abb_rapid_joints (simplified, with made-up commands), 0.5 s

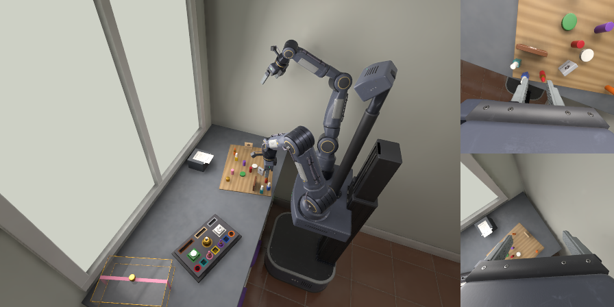R joints 2 6 22 62 -41 94 34, 463 -323 512, 41 -23 -88, -49 -87 0, 105. L joints -33 33 3 115 -25 47 73, 347 19 117, 0 1 -100, 30 -95 -1, 37. Torso joints 501. Base. Camera 211 963 1169, 26 -67 -70, -93 -36 0
T_ROB_R: MoveAbsJ [2.4,6.0,22.3,62.3,-41.2,94.4,34.4], v10, fine, tool0;
T_ROB_R: g_MoveTo 104.7;
T_ROB_L: MoveAbsJ [-32.7,32.7,3.2,115.0,-25.3,47.3,72.7], v10, fine, tool0;
T_ROB_L: g_MoveTo 37.3;
Set_torso [500.8];
Set_base [0.0,0.0,0.0];

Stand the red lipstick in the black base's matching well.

T_ROB_R: MoveAbsJ [2.4,6.0,22.3,62.3,-41.1,94.4,34.4], v10, fine, tool0;
T_ROB_L: MoveAbsJ [-34.8,37.4,2.7,114.6,-26.1,43.4,76.0], v80, fine, tool0;
Set_base [0.0,-0.1,0.0];
